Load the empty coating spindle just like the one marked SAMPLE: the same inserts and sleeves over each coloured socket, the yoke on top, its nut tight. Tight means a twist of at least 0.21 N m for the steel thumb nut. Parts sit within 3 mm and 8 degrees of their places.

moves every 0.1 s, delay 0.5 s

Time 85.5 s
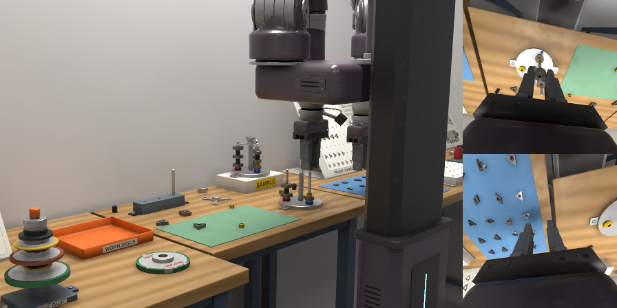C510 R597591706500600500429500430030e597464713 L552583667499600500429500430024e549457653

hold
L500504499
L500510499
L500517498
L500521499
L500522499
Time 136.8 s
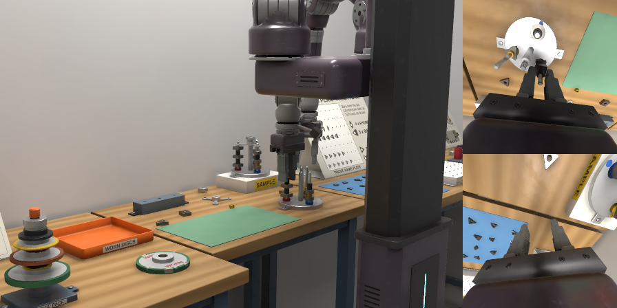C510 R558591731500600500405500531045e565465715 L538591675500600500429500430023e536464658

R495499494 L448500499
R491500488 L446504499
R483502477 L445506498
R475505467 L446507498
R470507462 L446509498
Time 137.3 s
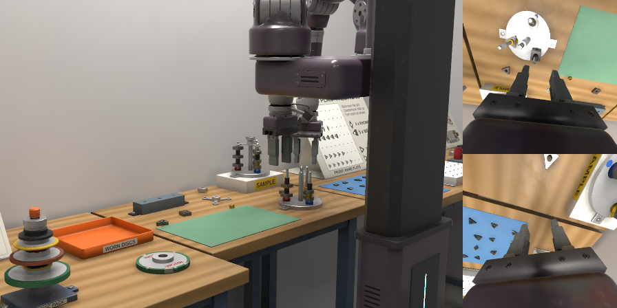C510 R558591731500600500405500531045e564465715 L528580675501600500429501430043e525456656

R470510461 L446510498
R475513467 L446510499
R481514477 L447510499
R489513488 L447511499500500502500
R495511495 L448512499
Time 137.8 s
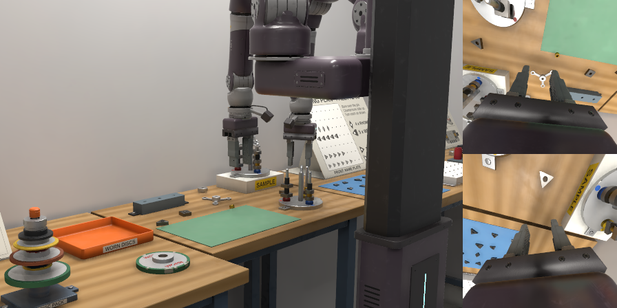C510 R549592720500600500405500531045e553467709 L500583676501600500429501430043e503460654

R499506499 L448512500
L448512500
L449513499
L452513499
L460513499
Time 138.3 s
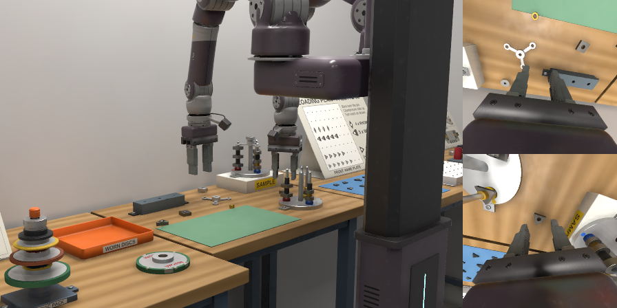C510 R540600708500600500405500531045e545474701 L472589675501600500429500430043e485469650

L470512499
L484511499
L495509500
L500506500
hold
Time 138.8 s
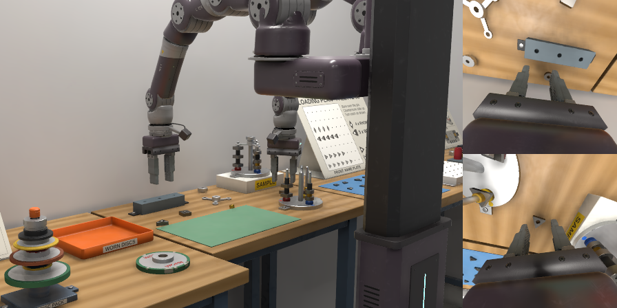C510 R539601708500600500405500531045e546474700 L446596676501600499429500429043e473485643

hold
hold
hold
hold
hold
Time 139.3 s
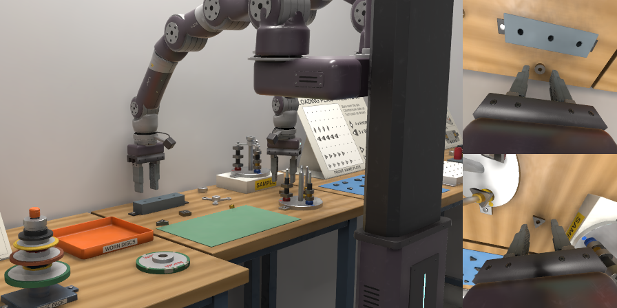C510 R539601708500600500405500531045e546474700 L440601676500600499429500429043e472492642

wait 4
R501505499
R501512499
R501516499
R501516500
R501512500
R500508499
R500503499
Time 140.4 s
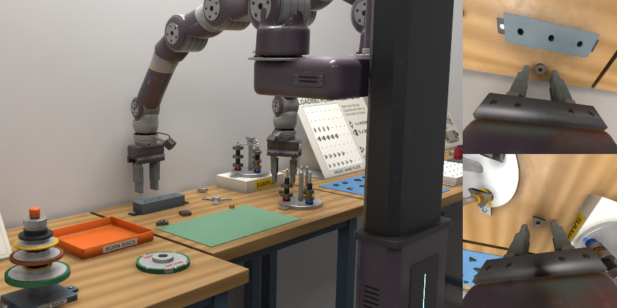C510 R539603708500600500405500531045e546477700 L440601676500600500429500429043e472492642

R501501499
hold
hold
R501499499500500500460
R500499499500500500460
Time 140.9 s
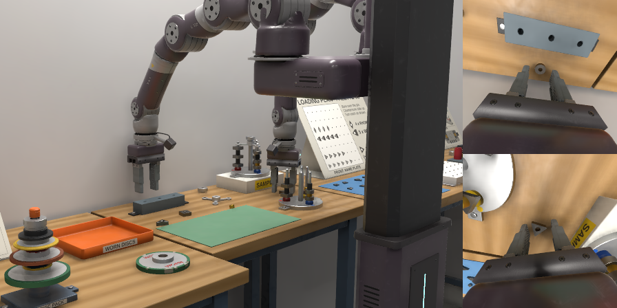C510 R539609708500600500405500531045e546483701 L440601676500600500429500429043e472492642

R501499499500500500461
R501499499
R501498499
R500493499
R501486498
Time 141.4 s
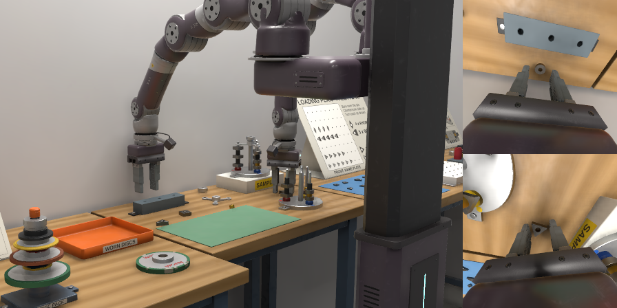C510 R539609708500600500405500531026e546483701 L440601676500600500429500429043e472492642

R503474496
R506464492500499500500
R510458485
R514457478500498500500
R518459473 L501498499
R520462470499498499500
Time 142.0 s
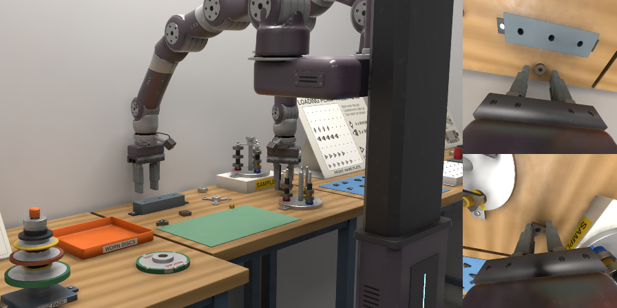C510 R540604707500600500405500531026e546477700 L440601676500600499429500429043e472492642

R520468471
R519475473499498500500
R516485477
R512493482
R507501490
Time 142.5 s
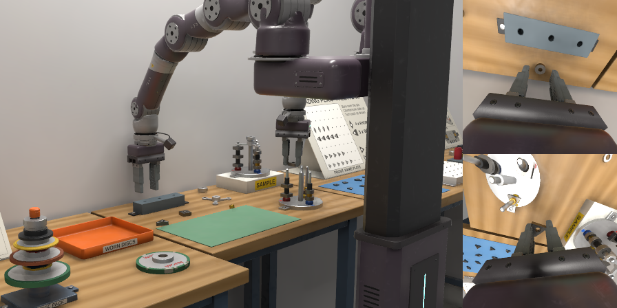C510 R547582697500600501404499529026e553456690 L440601676500600500429500429043e472492642

R503506496
hold
hold
hold
hold
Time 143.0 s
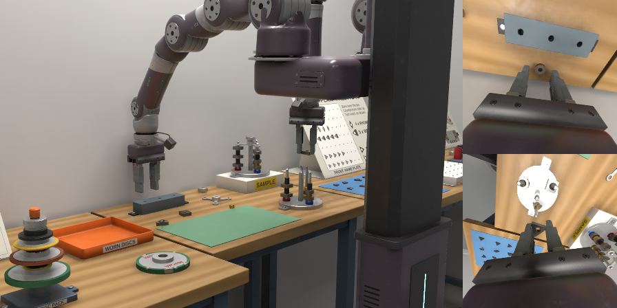C510 R554576686499600500404499527026e561449680 L440601676500600500429500429043e472492642

hold
hold
hold
R500502497 L499506500
R499506495 L498512500
